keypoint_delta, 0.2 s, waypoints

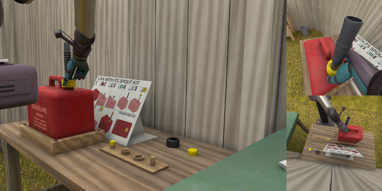R -317 121 1123, -44 90 -2, 3 3 100, 62, tips 15 8 124, 24 86 125, 6 85 125, -10 40 66, -21 39 60. Base. Camera 390, 0 16 99, 100 0 0

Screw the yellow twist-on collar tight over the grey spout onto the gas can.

R504499520529500482479496446t500507500i500491500m501491500r500500499l500500500 B500500500
